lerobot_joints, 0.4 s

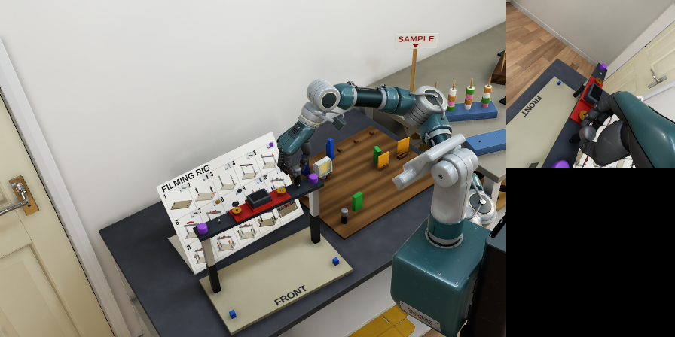R joints 114 40 -82 95 118 -74 -10, 495 -16 1095, -1 1 -100, 33 94 1, 14, tips 14 30 124, 25 59 125, 5 60 125, -11 43 56, -22 42 51. Torso joints 558. Base. Camera -286 852 2085, 57 -52 -64, -73 -67 -11
{"j1.pos": 113.7, "j2.pos": 39.9, "j3.pos": -82.2, "j4.pos": 94.9, "j5.pos": 118.5, "j6.pos": -73.7, "j7.pos": -10.2, "grip.pos": 15, "thumb_x.pos": 14.4, "thumb_y.pos": 30.4, "thumb_z.pos": 123.9, "index_x.pos": 24.8, "index_y.pos": 59.2, "index_z.pos": 125.1, "middle_x.pos": 5.3, "middle_y.pos": 59.7, "middle_z.pos": 124.9, "ring_x.pos": -10.5, "ring_y.pos": 42.9, "ring_z.pos": 56.0, "little_x.pos": -22.1, "little_y.pos": 42.1, "little_z.pos": 50.5, "t1.pos": 558.1, "forward.pos": 0.0, "left.pos": 0.0, "turn_left.pos": 0.0}

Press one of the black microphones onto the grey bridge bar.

{"j1.pos": 113.1, "j2.pos": 40.4, "j3.pos": -82.3, "j4.pos": 95.4, "j5.pos": 118.5, "j6.pos": -73.4, "j7.pos": -9.6, "grip.pos": 0, "thumb_x.pos": 16.8, "thumb_y.pos": 56.5, "thumb_z.pos": 113.9, "index_x.pos": 21.4, "index_y.pos": 44.7, "index_z.pos": 119.3, "middle_x.pos": 5.1, "middle_y.pos": 46.7, "middle_z.pos": 118.9, "ring_x.pos": -10.7, "ring_y.pos": 43.2, "ring_z.pos": 56.0, "little_x.pos": -21.7, "little_y.pos": 42.1, "little_z.pos": 50.5, "t1.pos": 558.1, "forward.pos": 0.0, "left.pos": 0.0, "turn_left.pos": 0.0}
